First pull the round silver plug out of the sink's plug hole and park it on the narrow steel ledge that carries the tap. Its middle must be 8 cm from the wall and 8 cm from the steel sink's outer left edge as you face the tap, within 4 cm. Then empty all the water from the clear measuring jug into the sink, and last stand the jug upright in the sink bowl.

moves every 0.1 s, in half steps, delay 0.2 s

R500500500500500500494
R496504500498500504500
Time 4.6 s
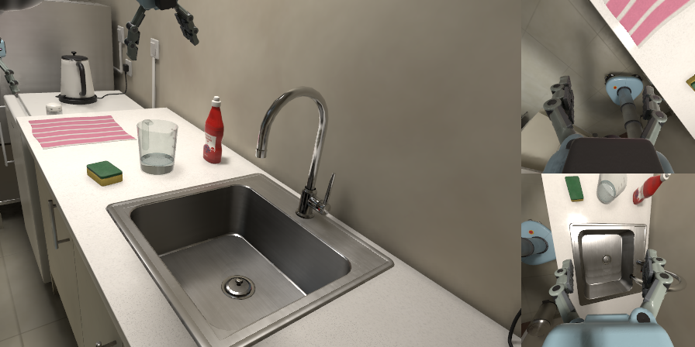C525 R454526444501590543574471560104e492468350 L312581523500600499599500488104e304550448

R490510502497498510488
R484520505495496518500
R476532508493494528493 L501498498
R467542512490492537500
R460550516488492546493
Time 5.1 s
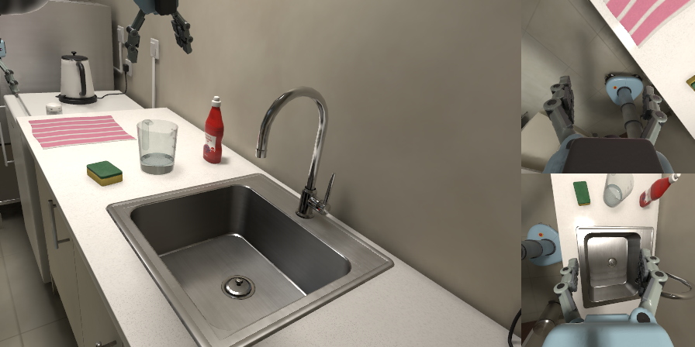C525 R452528444495591541575477561092e494471351 L312582523500600499599500488104e304550448

R457554518488496554500
R456558520489500562494
R467554521493504562500e519638512 Le500500500
R477548522495508554500e509646505 Le500500500
R481544520497510550493e504578500
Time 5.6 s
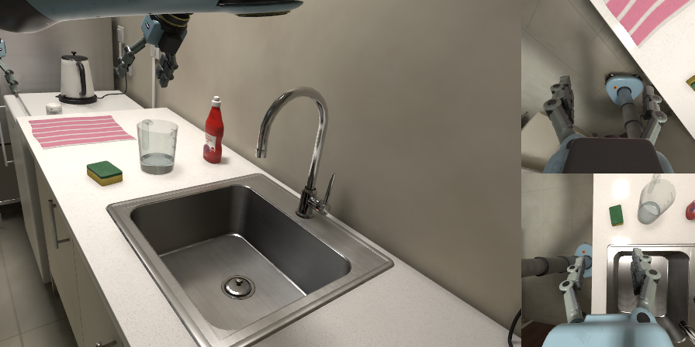C525 R442543449450581530573521565074e500489357 L312581522500600499599500488104e304550448

R488544519497514546500e501478503
R502546519499518542500e500460509
R513548518497522541494e497542489
R523562516498528544500e492602471
R534578513496536547493e481620459
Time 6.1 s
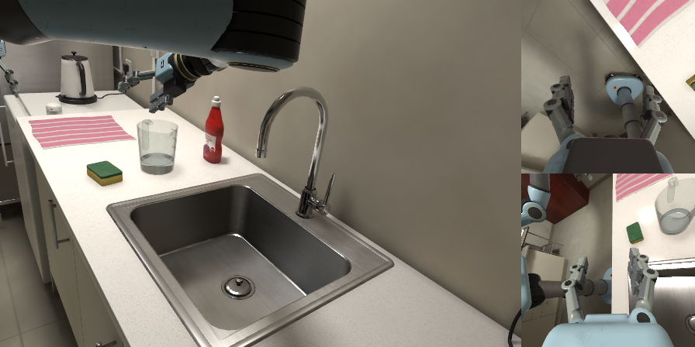C525 R439555454424554536564553556065e501503358 L312581522500600499599500488104e304550448

R546594506493544544500
R554604496492548538492
R557610484489548530500
R560612475487546525496
R560610466487546520500
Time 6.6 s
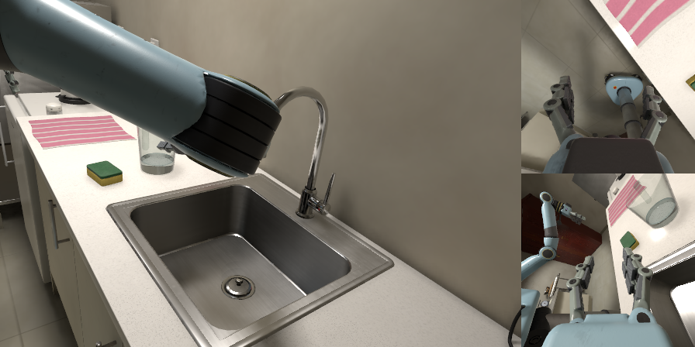C525 R450578455426526562554578531048e496530348 L312581522500600499599500488104e304550448

R560608461486544513500
R563598465487544504500
R568588476489546495500
R578580493490548484500
R587574506487548473500
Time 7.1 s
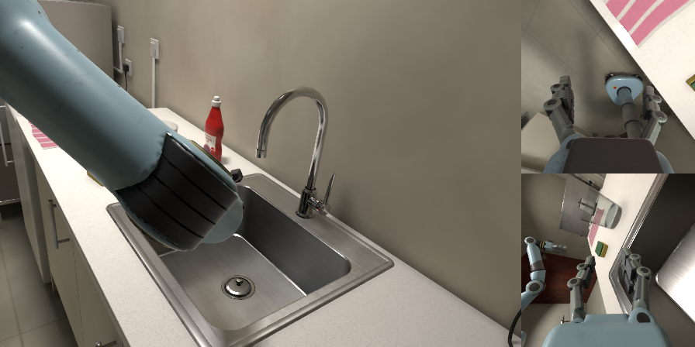C525 R467605446453526584550587501045e486544334 L313581522500600499599500488104e304550448

R596564515482550464500
R602558521475550456500
R600554515466546451500
R595550508455542452500
R577550494447534459500
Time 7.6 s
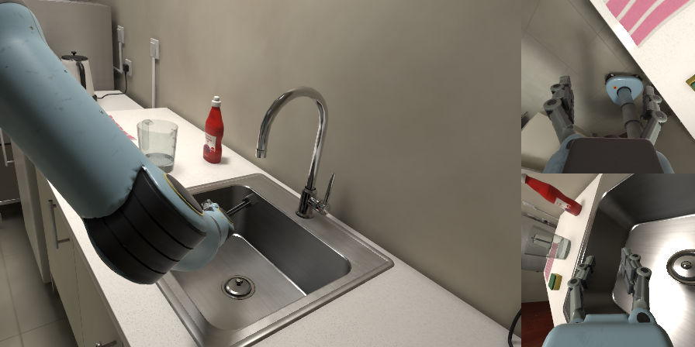C525 R490623448502546589565567464045e480553331 L312581522500600499599500488104e304550448

R556548479440526467500
R535548471440518476500
R518548469445512485500
R507552472454506492500
R502552479463502497500
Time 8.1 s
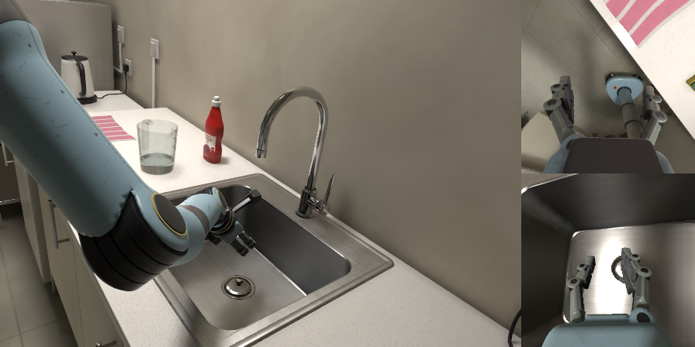C525 R505636444535573558566524429045e474563339 L313581522500600499599500488104e304550448

R499550488475500501500
R497548496484498501500
R497544501
R498538504497500501500
R499528502
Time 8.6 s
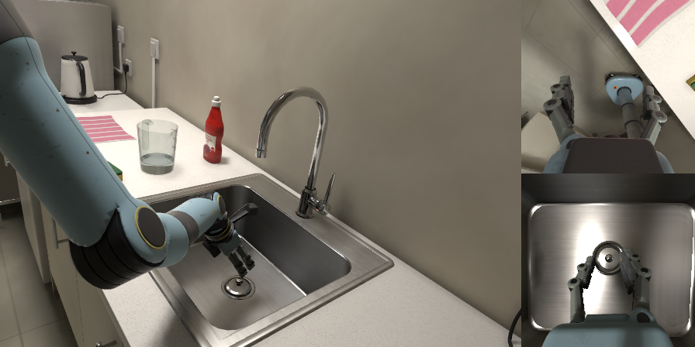C525 R505651439538586534566500425045e466572348 L313581522500600499599500488104e304550448

R501518503500500500500
R500510500
hold
hold
hold
